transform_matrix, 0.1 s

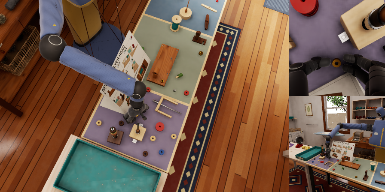R 891 -496 5, 1 0 -100, -30 -95 0, 31, tips 0 -28 159, 15 26 160, -15 26 160. Base. Camera 1157 -828 1430, -20 30 -93, 78 63 3
matrix: 0.955 -0.297 0.006 0.891 -0.297 -0.955 -0.002 -0.496 0.006 0.000 -1.000 0.005; gripper: 0.031; thumb: 0.000 -0.028 0.159; index: 0.015 0.026 0.160; middle: -0.015 0.026 0.160
base: 0.000 0.000 0.000

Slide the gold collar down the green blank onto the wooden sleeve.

matrix: 0.955 -0.298 0.006 0.891 -0.298 -0.955 -0.002 -0.496 0.006 0.000 -1.000 -0.001; thumb: 0.000 -0.027 0.159
